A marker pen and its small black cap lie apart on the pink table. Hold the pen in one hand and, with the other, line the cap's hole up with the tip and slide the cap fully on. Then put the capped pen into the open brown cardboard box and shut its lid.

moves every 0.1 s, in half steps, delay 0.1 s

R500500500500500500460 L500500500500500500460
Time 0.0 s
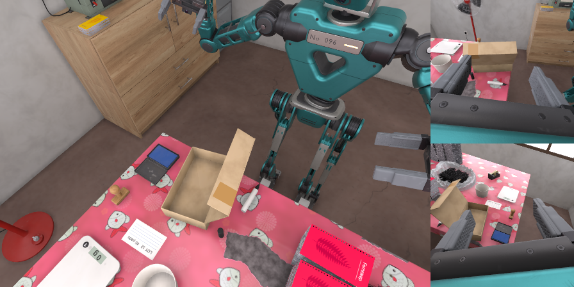C553 R465583422468526409409464522094e485639494 L571602316411523540544518588094e655642333

R496508485500500497460 L487512500501496498460
R490522463501502496460 L470530500502492497460
R483536440500502493460 L450548500502488494461
R479546424500502490465 L434560501503482492500
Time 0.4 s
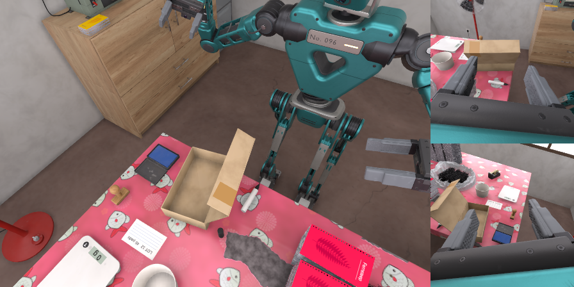C553 R464586417468527409409467523076e485639494 L567607316410525536541516590072e654643334

R478552416500504490500 L427568501503480492500
R477552413500504490500 L427570501504480491500
R480552413500502490500 L427570501504480491500
R483552412501504488500 L427572501503480492500
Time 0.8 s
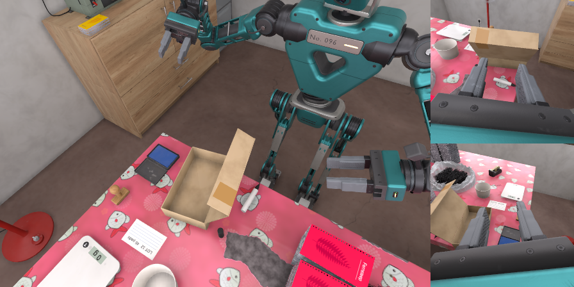C553 R459598398468530410407474525046e484638495 L551622316408530524528511595046e651648336

R494550411501504488500 L429570502505480494500e465530517
R510548410501504488500e459416495 L430568500506480492500e460528517
R518538429502504491500e463398500 L443558500503484492500
R519524457502504494500e475414494 L463538500501488496500
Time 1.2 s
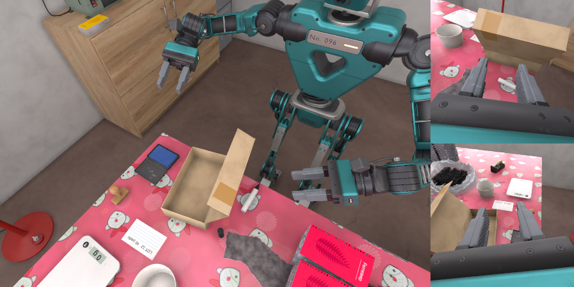C553 R459609379468534412406482527046e477625494 L535637317407535512515507599046e643654340

R520514473501502496500e484440488 L476524499502492497500
R517510478501502496500e486464485 L478520499502494497500
R513510480502502497500e487510470 L478520499500494497500
R514510478502502497500 L480520500500494497500
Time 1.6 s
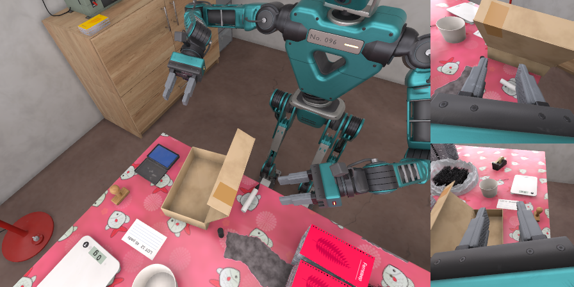C553 R462612372467536413406484529046e472611492 L529643316407537506509505599046e639656342

R518514476502502497500 L478520499501494498500
R537518467504504495500 L464536498504490495500
R563522452506506492500e489568397 L444558495503484492500
R582522446507506490500e494558378 L430568490503480492500
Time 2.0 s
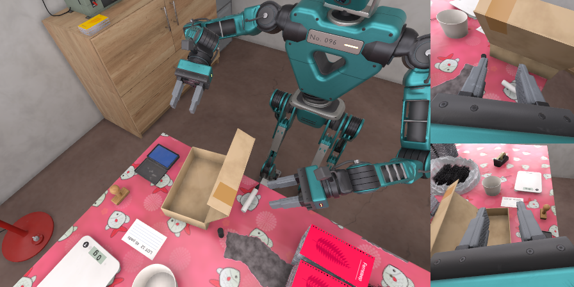C553 R469615366466540415406487531046e470623480 L522650316408540501502504600046e635658343

R591518451506506492500e503546375 L430572487504480491500
R595514459506506492500 L435570477504480491500
R595512463508506493500 L439566465503480492500
R595512463508506493500e530512375 L451554461502484494500
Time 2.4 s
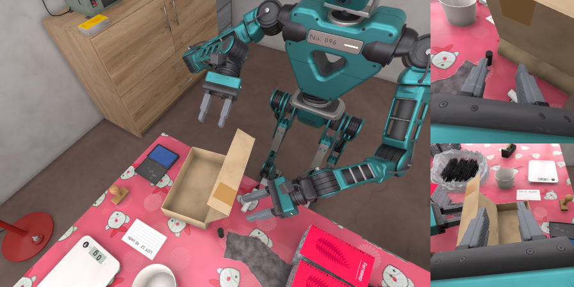C553 R489619355465546418407491535046e470634452 L507665312412546489488501599046e621661347

R596512464508506493500e523482385 L466538465504490495500
R598516466508508493500e519456394 L484520475502494497500
R595522466509508492500e527450400 L494508491
R591534465507510490500e535456409
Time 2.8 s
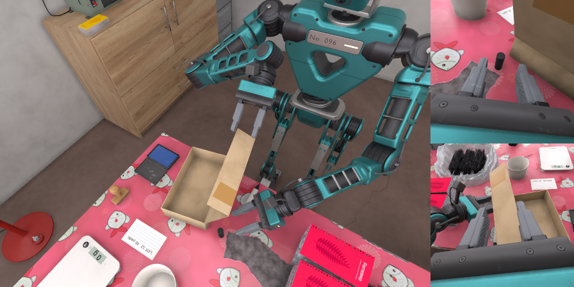C553 R510622347463552423409494540046e476631426 L500672306414549484481500598046e612659348

R583546465507512490500e538456419
R571564468509514492500e539462431
R555580473509516492500e537474447
R529592481506518492500e524482468
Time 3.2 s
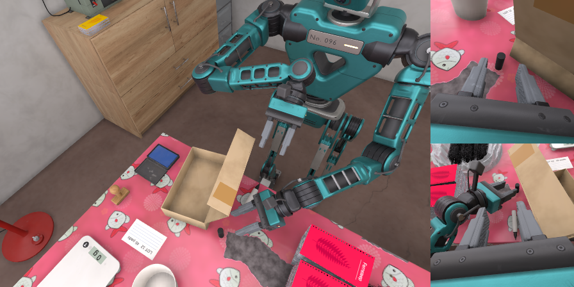C553 R527634340458558430413497549046e484621408 L500672306414549483481500598046e612659348

R506600489503518492500e513484482
R488604496504518495500e504486491
R477602498504518495500e503484492
R473600500502518497500e507488490
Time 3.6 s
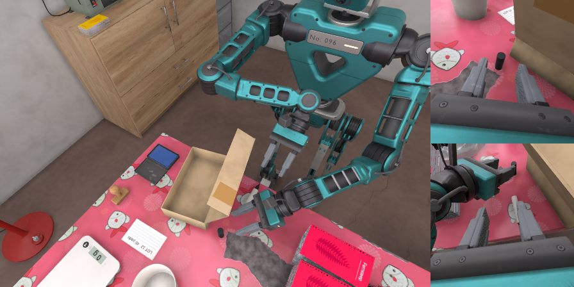C553 R528656337451562439421499561046e488618403 L501672306414549483481500598046e612659348

R472600501502518497500e512492487
R478586503501514496500e516494485
R483562502501510496500e512502491
R490534500501506498500
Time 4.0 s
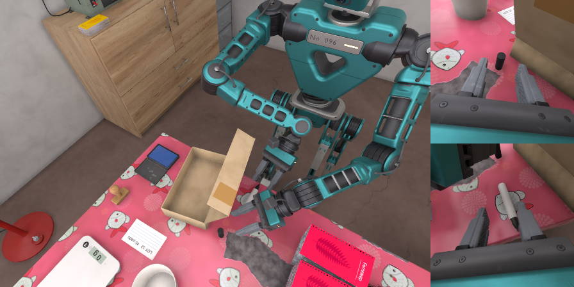C553 R522676337446563445429500570046e491616400 L500672306414549483481500598046e612659348

R497514500
hold
hold
R487508488 L485510496
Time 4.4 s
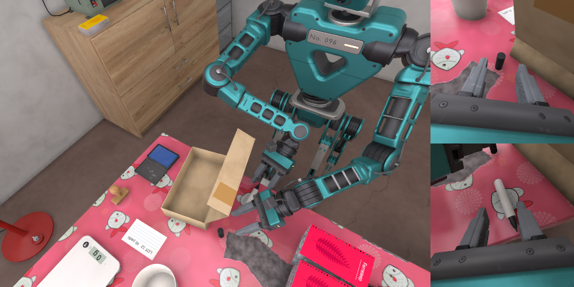C553 R521679338445564446430500572046e491617399 L501672306414549483481500598046e612659348

R472518474 L469522492
R463526465 L459530492
R463528465 L459530492
R470524470 L465526494
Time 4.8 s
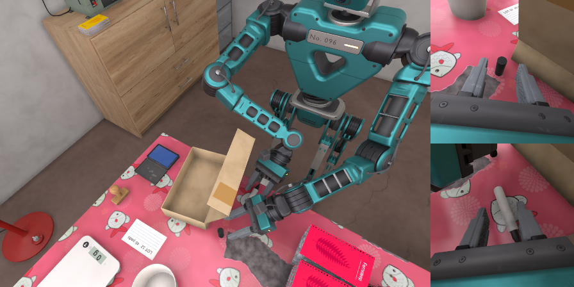C553 R515683332445564447430500572046e491618400 L494677304414549484481500598046e607657348

R477518478 L472520494
R485514484 L481516496
R488510489 L488512496
R494506495
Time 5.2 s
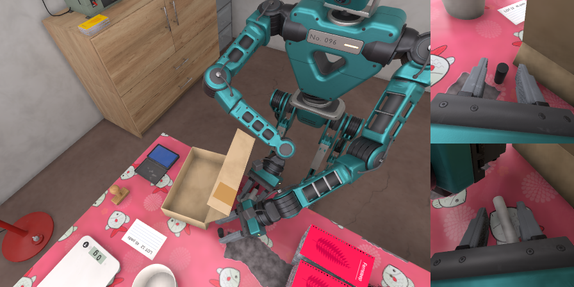C553 R511687327445564446430500572046e491620400 L488682303414549483481500598046e600653349

hold
L500500500
R500500500501502498460 L500502500500500500460
R500500500501502498460 L500500500500500500460
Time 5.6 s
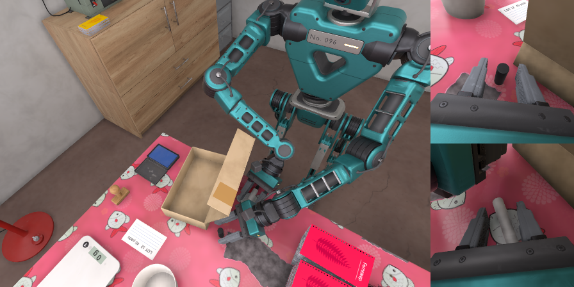C553 R510688327445564446430500572046e491620401 L488682303414549483481500598046e599653349

R500500500500500500460 L500500500500500500460
R501500498500498500464 L500500500500500500465
hold
hold
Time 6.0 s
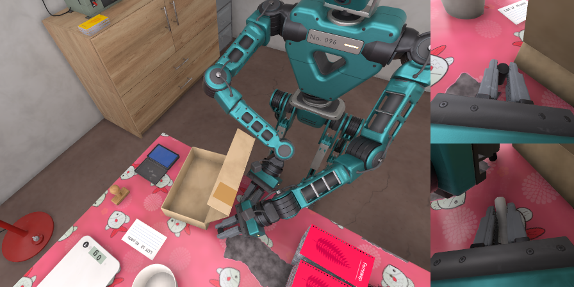C553 R510688327445565447430500572017e491620401 L488682303414549483481500598018e599653349

hold
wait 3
R514482508499500504500 L516476502500498497500
R531460515498500506500 L535450503
R545440513496502499500e508474486 L551430505497502498500
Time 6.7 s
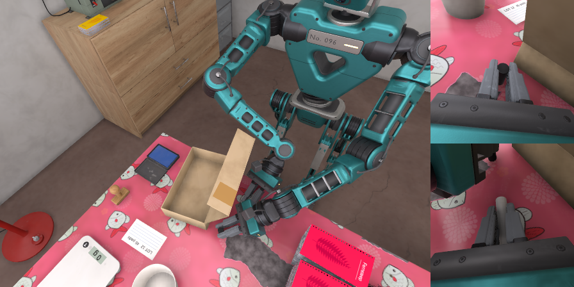C553 R511686327445564447430499572016e491620400 L489680303415549483480500598017e600653348

R546432509492506491500e503470490 L559422504493506500500
R534442501489508482500 L563414502488510506500
R521456488487510473500 L565412503486516509500e563504479
R513466482485510469500 L565412503483518510500
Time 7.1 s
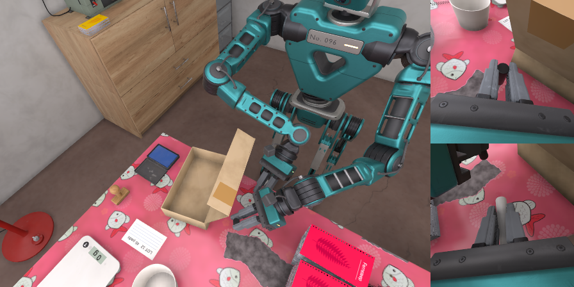C553 R520673329447564445433508574016e492615399 L501663304414548483483506598017e613656344

R510468483485510469500 L566414502483518510500
R509466482485510469500 L566414502484518511500
R507462478485510469500 L566410502483518512500
R505458476485508469500 L565410503483518512500
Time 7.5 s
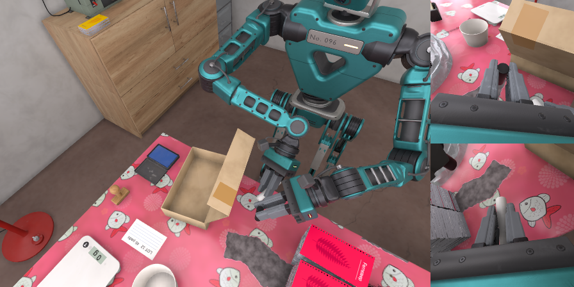C553 R523665325458569441444531577016e488614402 L516644305409539489495517598017e627654339

R504454475485508469500 L565412503482520511500
R501450471485510469500e488488509 L565410503480520513500
R498446469487510470500 L564410508479520514500
R497442468488510469500 L559414511476522515500e530482490
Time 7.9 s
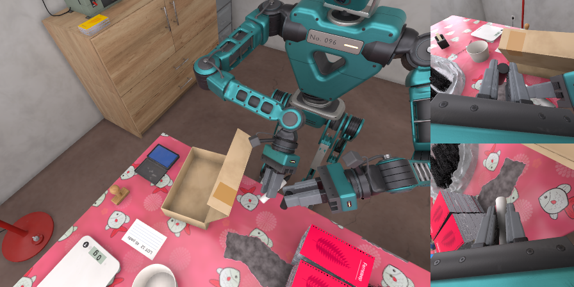C553 R523655319470571436459551576016e485613404 L531625305405530497507531595017e638649334

R495440466487510468500 L549420514475522516500
R493438462487508468500 L536432515474520518500
R491434461488508469500 L524444518473518520500
R491432461488510469500 L509460524473518520500
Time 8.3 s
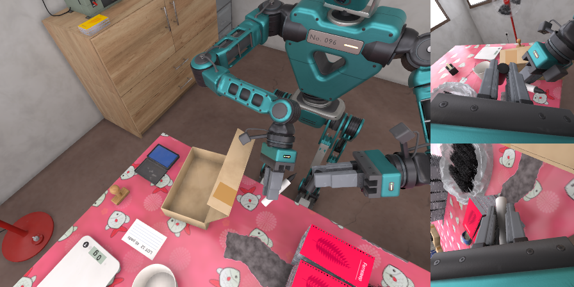C553 R522642312483570431479566572016e484611405 L542607308402518508516550585017e644645332

R491430461488510469500 L497474528473518520500
R490432460487508470500 L490482527473516520500
R491434461487508470500 L486486525476516519500
R493448470489508474500e505488494 L489490522481512516500
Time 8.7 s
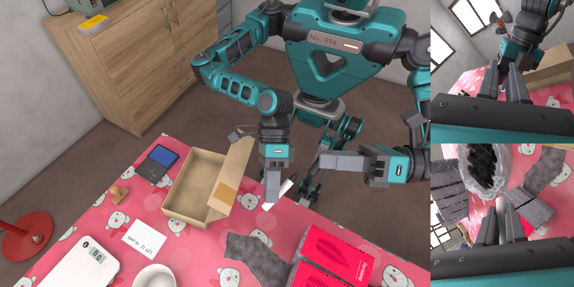C553 R520627303494566425500575567016e485609404 L542600314402506518518569570017e641648334

R494462478493506482500 L492494517484508511500
R497480490496502492500 L496496509491504506500
R500494497
L500500500
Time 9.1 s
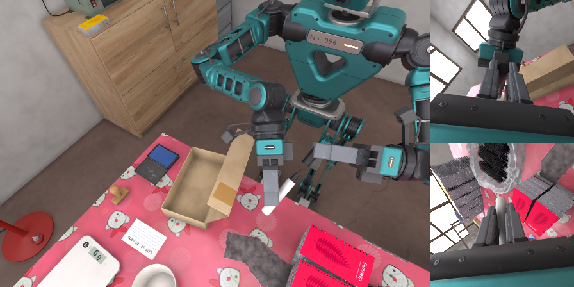C553 R519618298500563422514577562016e486607402 L541599318403500525515578561017e637650335

hold
L498502499
L492508491
L484514485503500500500
L480516483
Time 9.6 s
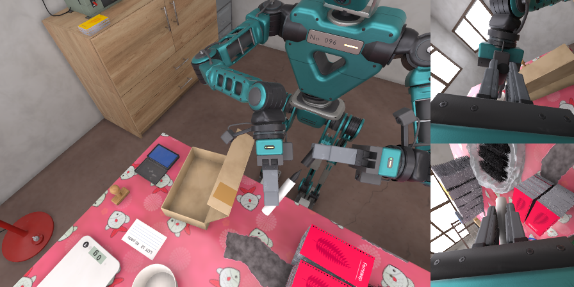C553 R519618298500562422514577562016e486607403 L540599317403500525515578561017e637650335

L482516484
L484514485
L484514485
R502498501 L486512489
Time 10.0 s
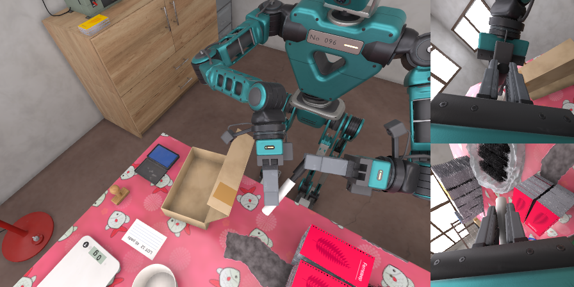C553 R519618298500562422514577562016e486607403 L536603313403500525516577561017e634650335

R504496501 L490508493
R506494502498498499500 L494508495500498497500
R515490504 L494510495
R518486506498496496500 L493512492500496497500
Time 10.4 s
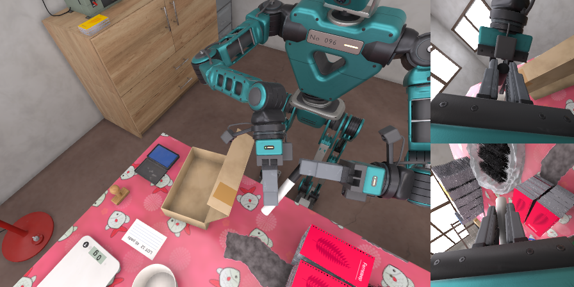C553 R519618298499562422514577562016e486607403 L534604312403500525516577561017e632650335

R524482505496494495500 L492514491499496494500
R525480506 L490518490
R527478507497492498500 L488520489
R528478509497492498500
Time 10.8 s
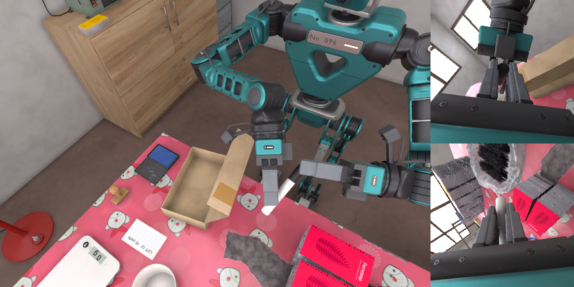C553 R519618298500562422515577562016e486607403 L534604312403501525516578561017e632649334

hold
hold
R521482506498494496500 L492516491
R514488505497496498500 L492510494500496497500
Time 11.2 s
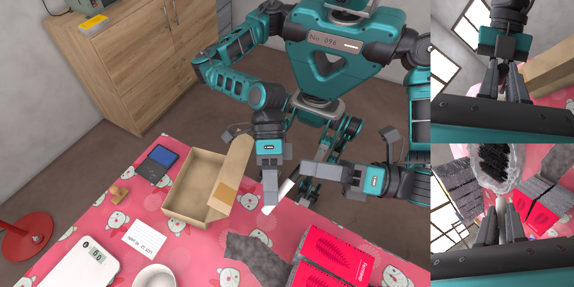C553 R519618298499562422514577562016e486607403 L534604312403500525516578561017e632649334

R508492503498498499500 L495506496500498500500
R502498501500500500500 L498502499500500500500
R500500500 L500500500
R497502500500500500500 L502498501500500500500
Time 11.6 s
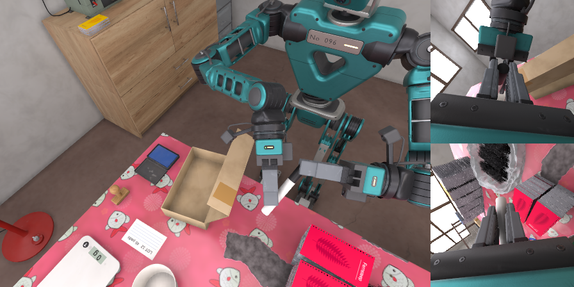C553 R519618298499562422514578561016e486607403 L534604312403500525516578561017e632650335

R496502499
R496502499502502501500
hold
hold
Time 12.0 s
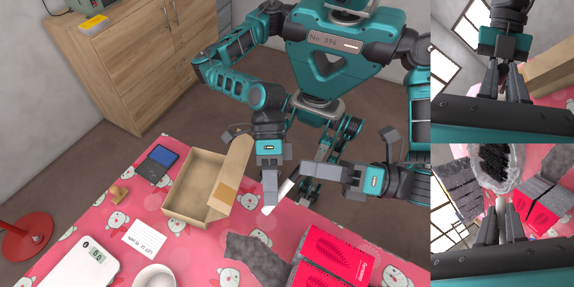C553 R519618298499562422514577562016e486607403 L534604312403500525516578561017e632650335

R498502499500500500500 L502498501500500500521
R500500500 L500500500
hold
R499498502 L504500501
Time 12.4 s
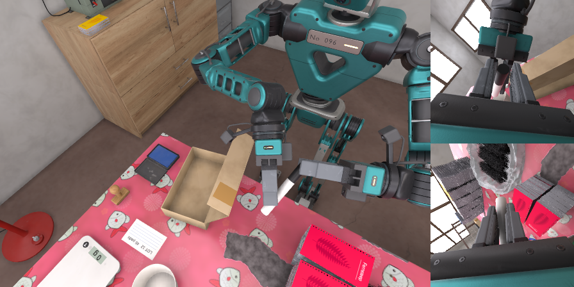C553 R518618298499562422514577562016e486607403 L534604312403500525516578561033e632650335

R487500508501494508500 L525494506
R471502516502488517500 L540492513502498497500e531506505
R455504524503484522500 L528512526511494488500
R446504529503482527500 L505538536518490479500
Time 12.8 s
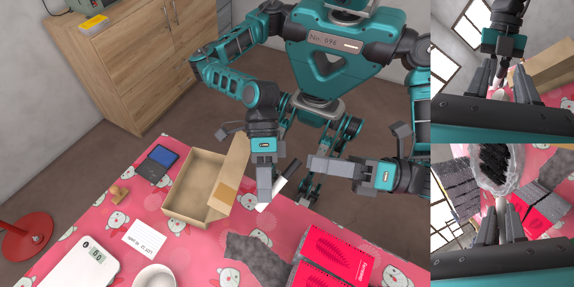C553 R514618301498563423504577563016e484607405 L539603314403502523516576562038e636650335

R442504531503480530500 L487552540521488476500
R443506530505478531500 L481556538522488477500
R443506530505478531500 L479558539522488477500
R443506530505480531500 L479558539522488474500
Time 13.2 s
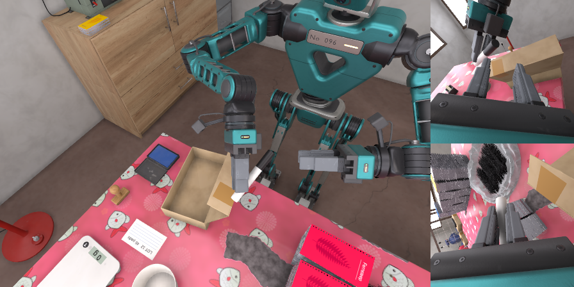C553 R502619307496565424476573564016e477606413 L537615322403516516523561576038e642652337

R443506530505480531500e475488541 L479558542522488474500e492508507
R443508530505480531500e476488542 L479556539522488477500
R446512529503480530500 L476556539522488477500
R450516527503478530500 L476558539522488474471
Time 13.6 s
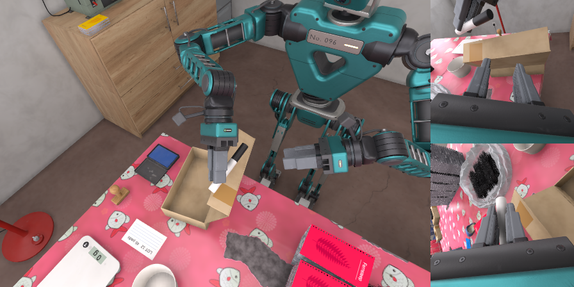C553 R489621314492566425451563560016e472604422 L532628331406532511525543587038e642654339

R453522527505478531500 L476556539522488474500
R454528525505480531500 L475556541521488476500
R458536526503480530500 L473556540521488476500
R462542524503480530500 L471558539524488475500
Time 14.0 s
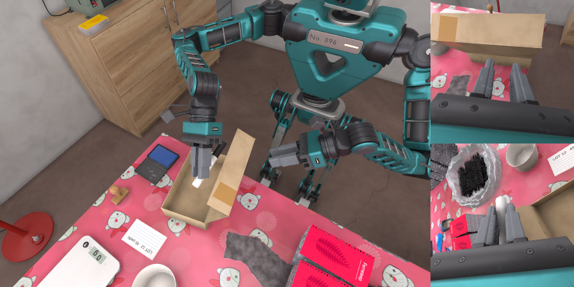C553 R479626320489566426428547552016e468605430 L526640340413548509523524594023e635656341

R466552522505480531500 L470556540524488475500
R473564520505478531500 L471552539520488477500
R481578518503478530500 L477542530516490482500
R487590518503480530500e496524525 L484530521512494487500
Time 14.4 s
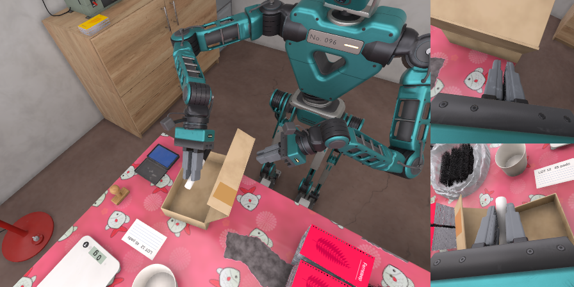C553 R472639325486565426412527540016e466608437 L520652349421561510517505598008e626659344

R492598517503480530500 L494514511506496492500
R495596514504480528500 L499504502
R496578512503484522500
R497556508502488517500 L500500500
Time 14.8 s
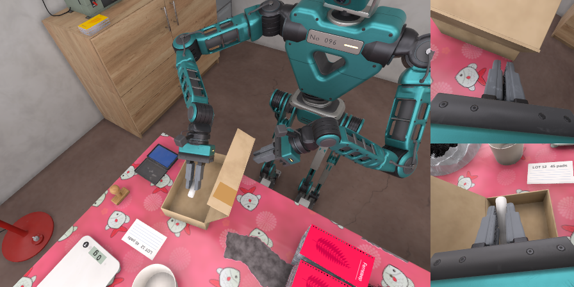C553 R470660328484564425404506526016e466615441 L519655351424565511514500599008e622660345

R496528505501494508500
R499508502
hold
hold
R500522500
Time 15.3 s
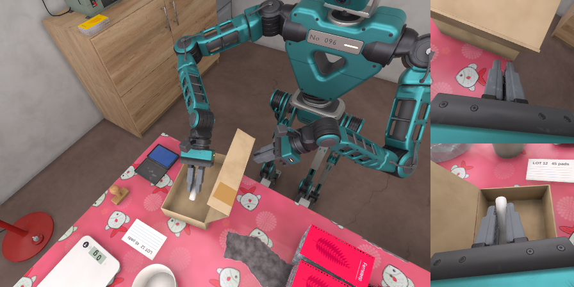C553 R470665329483564425402500522016e466618442 L519655351424564511514500599008e622660345

R500548500
R501566498
R500570500e510530493
R500560500e509524494
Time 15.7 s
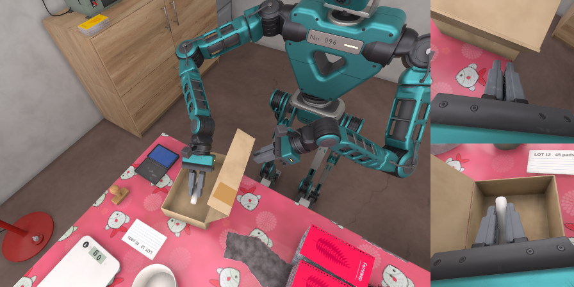C553 R470674329483564425402500522016e468623441 L519655351424564511514500599008e622660345

R502546501e508520496
R500532500
R500522500500500500518
R500510500
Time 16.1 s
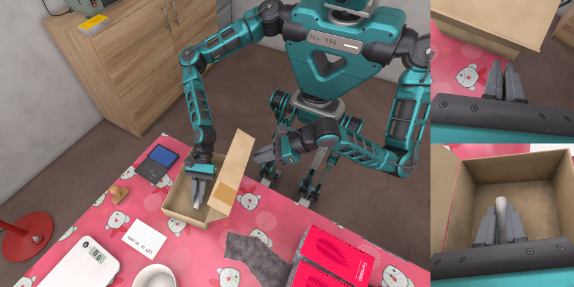C553 R470685329483564425402500522016e470627440 L519655351424564511514500599008e622660345

hold
hold
R500500500
hold
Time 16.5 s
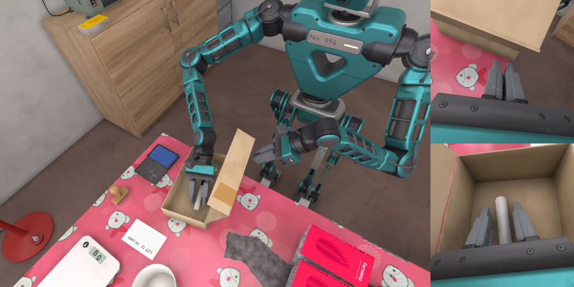C553 R470687329483564425402500522034e470628440 L519655351424564511514500599008e622660345

hold
R500476500
R500448500
R496424502
R488412509
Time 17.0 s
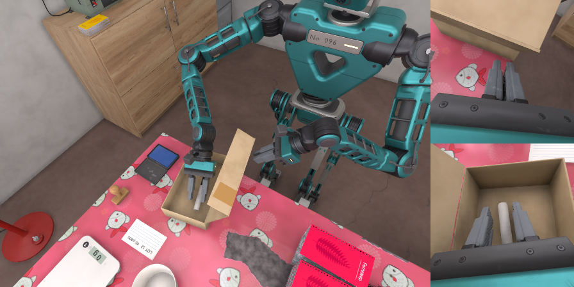C553 R470679329483564425402500522034e469626441 L519655351424564511514500599008e622660345

R474412521e481448528
R460422530500500500527e483448537 L496498502
R453426537e485452546 L481488508
R449428539 L464478515
